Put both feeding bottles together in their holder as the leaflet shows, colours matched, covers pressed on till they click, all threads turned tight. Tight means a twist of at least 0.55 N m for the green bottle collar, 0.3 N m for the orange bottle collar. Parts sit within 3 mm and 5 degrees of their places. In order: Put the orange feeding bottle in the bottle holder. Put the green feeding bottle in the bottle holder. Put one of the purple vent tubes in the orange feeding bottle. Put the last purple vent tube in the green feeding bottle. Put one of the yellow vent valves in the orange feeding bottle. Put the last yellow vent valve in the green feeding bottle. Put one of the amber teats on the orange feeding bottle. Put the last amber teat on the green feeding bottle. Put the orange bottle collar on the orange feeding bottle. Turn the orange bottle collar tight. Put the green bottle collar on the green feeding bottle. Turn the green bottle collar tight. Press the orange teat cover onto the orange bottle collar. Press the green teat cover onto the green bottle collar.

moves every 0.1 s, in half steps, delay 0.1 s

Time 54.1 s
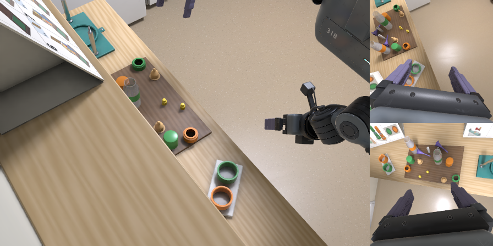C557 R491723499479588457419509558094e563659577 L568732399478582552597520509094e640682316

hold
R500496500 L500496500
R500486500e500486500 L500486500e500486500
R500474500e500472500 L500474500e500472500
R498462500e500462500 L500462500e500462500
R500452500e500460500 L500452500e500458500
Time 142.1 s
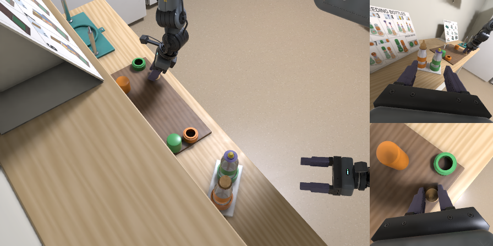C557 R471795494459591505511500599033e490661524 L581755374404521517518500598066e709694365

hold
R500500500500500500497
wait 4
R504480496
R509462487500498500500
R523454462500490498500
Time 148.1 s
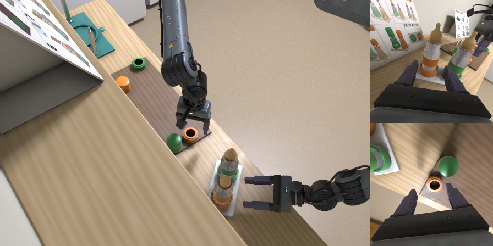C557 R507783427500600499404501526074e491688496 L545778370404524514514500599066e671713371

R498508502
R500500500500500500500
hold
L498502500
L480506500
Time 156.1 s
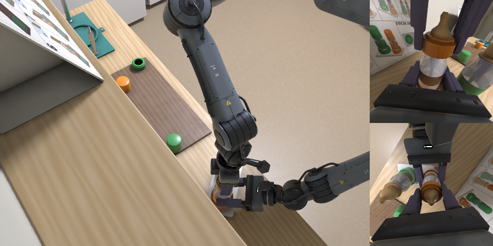C557 R529768372500600500498500400050e501659427 L526783372404524514514500599054e649715378

R500502500498586500500
R500502500498604500500
R500502500500608500500
R500502498500608500500
R502502500498608500500
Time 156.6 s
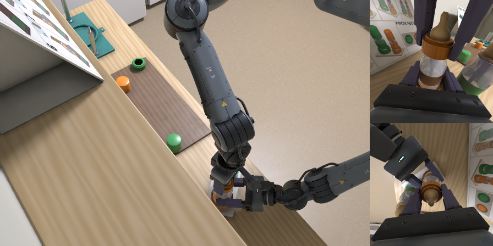C557 R529769372500600500430500428050e500665430 L526783372404524514514500599054e649715378

R500502500498608500500
R500502498500608500500
R500502498500608500500
R502502498498608500500e501520508
R500504500498608500500e500504502
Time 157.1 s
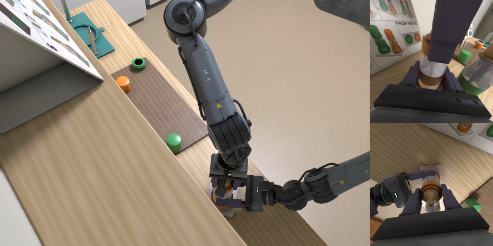C557 R529769372500600500403500523050e501673433 L526783372404524514514500599054e649715378

R500502498500608500500
R500502498500608500500e502500498
R502502498500608500500 L500500500500500500500
R500502498500608500500e500498498
R500502500498608500500
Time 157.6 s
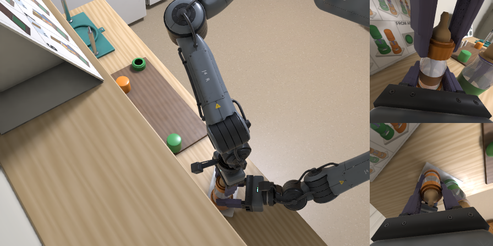C557 R529769372500600500470500595050e501674434 L526783372404524514514500599054e649714378

R500502500498608500500e498498500
R500502500500608500500
R500502498500608500500e502498496 L500500500
R500502500500608500500
R500502500500608500500e500498498
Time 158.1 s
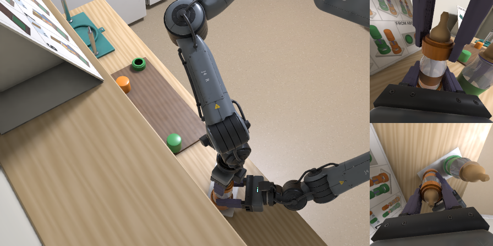C557 R529769372500600500567500575050e501674433 L526783372404524514514501599054e649715378

R500502500500608500500
R500502500500608500500e500498500
R500502500500608500500
R500502500500608500500e501514506
R502502500498602500513
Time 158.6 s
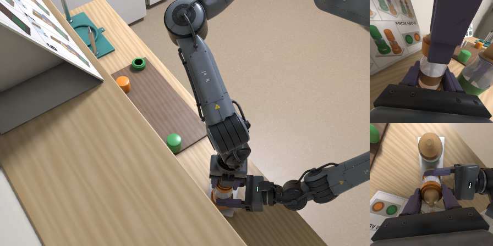C557 R529769372500600500598500481050e501675434 L526783372404524514514500599054e649714378

R502502500498562500500
R500502500500522500500
hold
hold
R500500500
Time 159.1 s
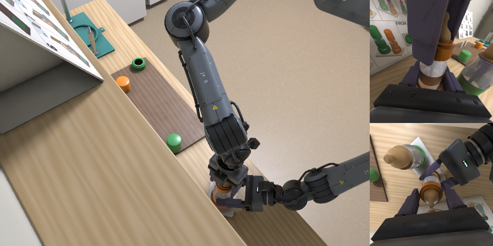C557 R529770372500600500577500437063e502677435 L526783372404524514514500599054e649715378

R500500500500492500500
R502500500500454500500e497478492
R500500500500412500500e493458485
R498498500500394500500
R498500500500392500500
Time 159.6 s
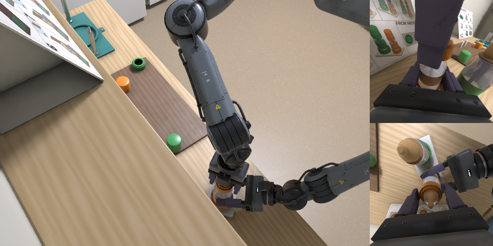C557 R529770372500600500594500467063e501673433 L526783372404524514514500599054e649715378

R500500500500392500500e499474490
R502500500500392498500
R500498500500392500500
R500500500500392500500
R500500500500392500500
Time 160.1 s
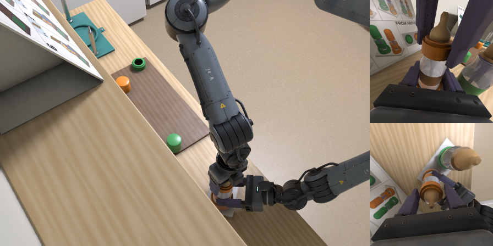C557 R529770372500600500576500565063e501666430 L526783372404524514514500599054e649714378

R500500500500394500500
R500500500500394500500
R500500500500392500500
R500500500500392500500e507468485
R500500500500392500500
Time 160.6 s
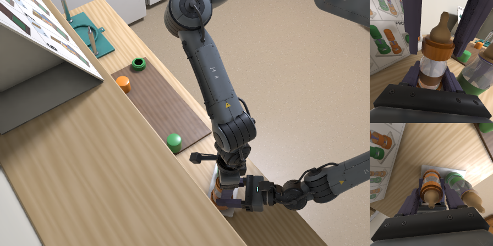C557 R529770372500600500484500599063e502660427 L526783372404524514514500599054e649714378

R500498500500392500500
R500500500500392500500
R500500500500392500500
R500500500500392500500e502490498
R500498500500394500500e498502502
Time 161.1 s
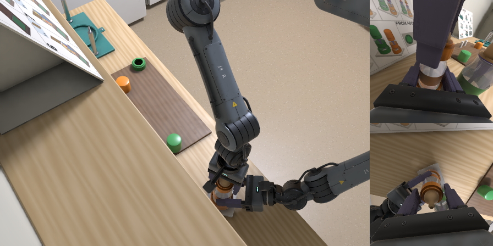C557 R529770372500600500407500536063e505652423 L526783372404524514514500599054e649714378

R500500502500394500500e498502502
R500500498500392500500e500496502
R500500498500392500500e500502500
R500500500500392500500e500498500
R500500500500392500500e500498500
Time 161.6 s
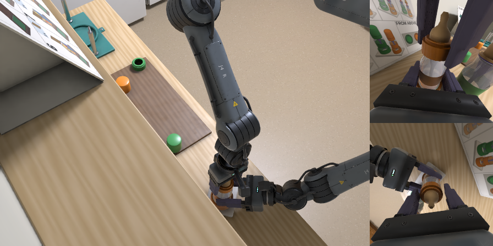C557 R529769372500600500421500439063e504652423 L526783372404524514514500599054e649715378

R500500500500392500500e500504498
R500500500500400500500
R500500500500438500500
hold
hold
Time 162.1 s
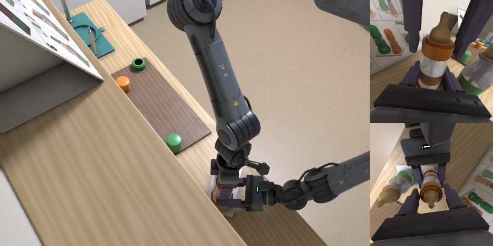C557 R529770372500600500497500400063e505650422 L526783372404524514514500599054e649714378

R498500502502500500460
R500500500500500500460
R500500500500500500460
hold
R500500500500500500460
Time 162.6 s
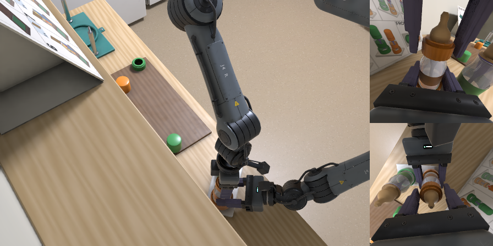C557 R529769372500600500499500400054e505650422 L526783372404524514514500599054e649714378

R500500500500500500490
R500500500500500500490
R500500500500500500490
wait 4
R500500500500546500500
R500500500500592500500
R500500500498608500500
R500500500498610500500
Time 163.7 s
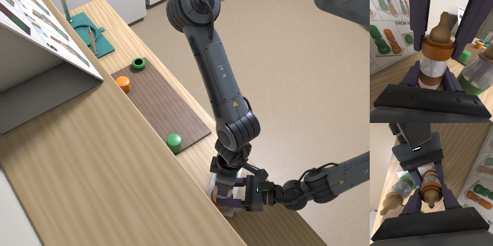C557 R529770372500600500465500406050e504653423 L526783372404524514514500599054e649714378

R500502500500610500500
R500502500500608500500
R500500500498608500500
R500500500498608500500
R502500500498608500500
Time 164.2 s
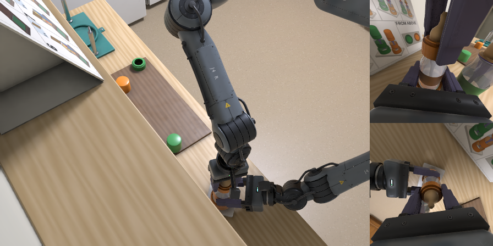C557 R529770372500600500401500483050e501662428 L526783372404524514514501599054e649714378

R502500500498608500500
R502502500500610500500
R500502498500610500500
R500500500498608500500e499520510
R500500500498608500500
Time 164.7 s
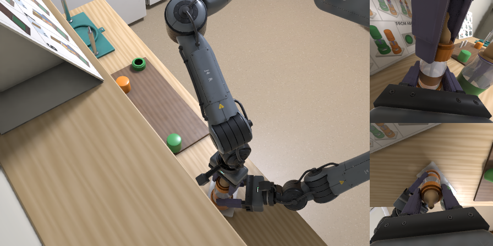C557 R529770372500600500436500577050e501670432 L526783372404524514514501599054e649715378

R502500500500608500500
R502500498500608500500e503520506
R502502498500610500500e502506500
R500500498500610500500e500502502
R500500500500608502500e500500500
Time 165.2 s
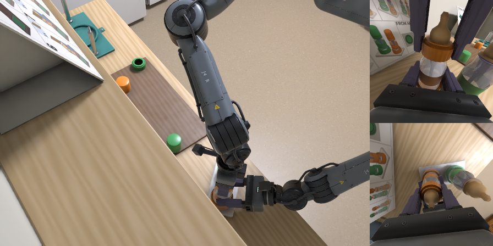C557 R529770372500600500534500594050e501675434 L526783372404524514514500599054e649715378

R502502500500608502500e500500502
R500502500500608500500e502502498
R500500498500606500500e500496498
R500502496500596500500e502498496
R500502500500578500500
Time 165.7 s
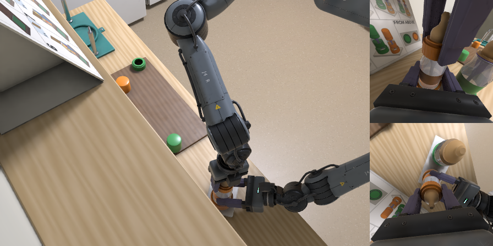C557 R530770372500600500597500524051e501674433 L526783373405524518518499598053e648714377

R502502502500546498500 L496500498
R500502502
hold
hold
R502502502500510500517 L496500496500490500513
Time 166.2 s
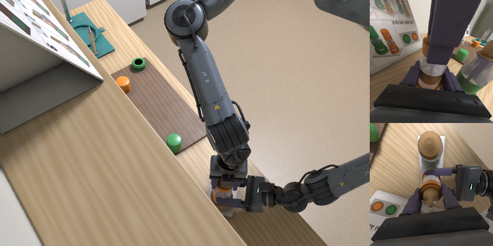C557 R529770372500600500600500492050e501675434 L526783373405524518518500598053e648714377

hold
hold
hold
hold
hold
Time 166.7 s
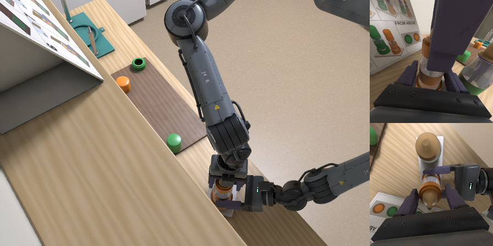C557 R530770372500600500599500489067e501675434 L526783373404524515515500599066e649714378

R498484500500500500500e494480496 L514498497
R498460504e485452493 L537492495
R491440515500494500508e472434504 L560486499
R481434539502488500500e460432525 L573484514
R467442563502478498500 L577484539
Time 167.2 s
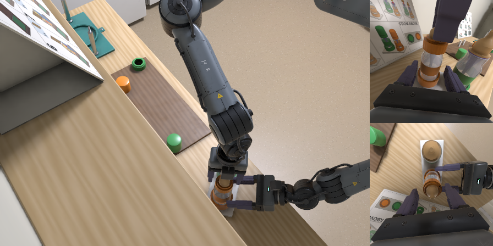C557 R528760374499600499600501491067e498667434 L536781372404525513514500599066e658714375

R457456583502464498500 L577486563
R452470592500452500500 L564488572
R450482596500442500500 L544492568
R446490598502436500500 L520496554
R448498596502436500500 L495504536
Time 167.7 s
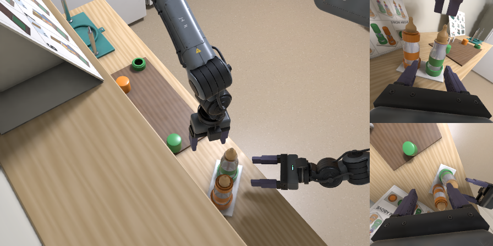C557 R515751398500600500594500534075e484656455 L552778388404525513514500599066e679715374

R448504596500436500500 L487506517
R448508596500436500500 L490502505
R450512596500436500500
R450516596502436500500
R448518596502434500500
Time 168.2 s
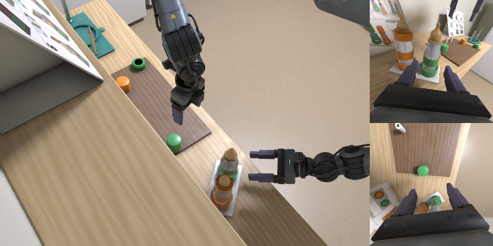C557 R501753425500600500558500582075e479653485 L550779392404524514514500599066e678716376

R450522596500434500500
R450524596500436500500
R450524594500436500500
R450526592500434500500
R450530592500434500500
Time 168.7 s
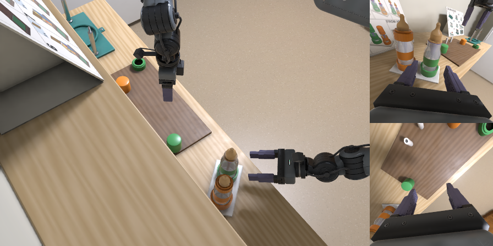C557 R487759451500600500499500600075e483651511 L550779392404524514514500599066e678716376

R450532594500434500500
R450532594500434500500
R450534592500436500500
R450536590500436500500
R452538590500438502500e518496526
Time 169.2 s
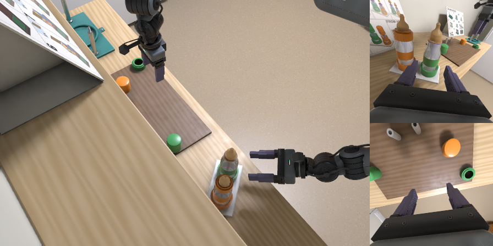C557 R473768477500600500441500581075e490648527 L550779392404524514514500599066e678716376

R452542590498442502500e515500517
R454544588498452500500e504504504
R455546585500466500500
R462546571500480500500
R474542550500490502500
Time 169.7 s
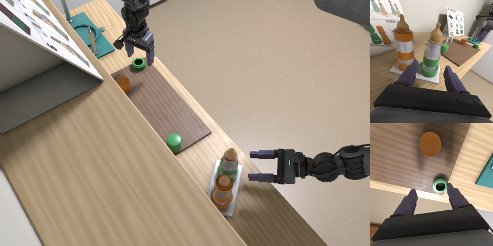C557 R460781501500600500412500548075e492648529 L550779392404524514514500599066e678716376

R486528525
R495512510
hold
hold
hold
L482506502
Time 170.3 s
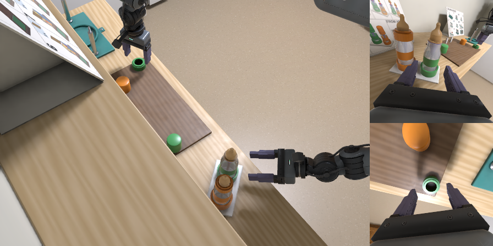C557 R458786506500600500411500545075e490650526 L550779392404524514514500599066e678716376

R500502500 L461510505
R498516502 L445512507
R500532502 L445514507
R502540498 L449512506
R500538500 L457510506
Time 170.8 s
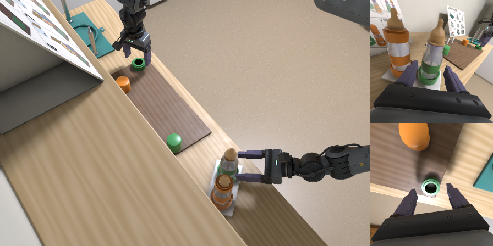C557 R458789507500600500411500546075e488652523 L540781393404524514514500599066e668718379

R500530500500500500500 L465508505
R502522500e497520488 L476506504
R500512500 L488504503
hold
hold
